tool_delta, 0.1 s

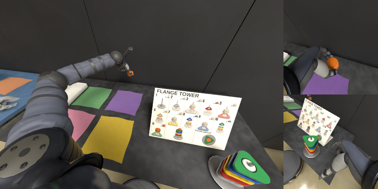R 549 342 1, -34 94 -3, -11 0 99, 72, tips 15 -12 123, 16 106 124, 6 43 74, -10 40 66, -22 39 60. L -95 375 677, 45 87 18, 46 -6 -89, 41, tips 15 -18 124, 24 -73 125, 7 -73 125, -10 -43 56, -22 -42 51. Base. Head 30 42. Camera 585, 0 67 74, 100 0 0

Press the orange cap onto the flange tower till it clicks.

R500500500500500500501t500500500i500501500m500500499r500500500l501500500 L527541490496500507485t502477495i499511498m500512496r500500500l500500500 B500500500
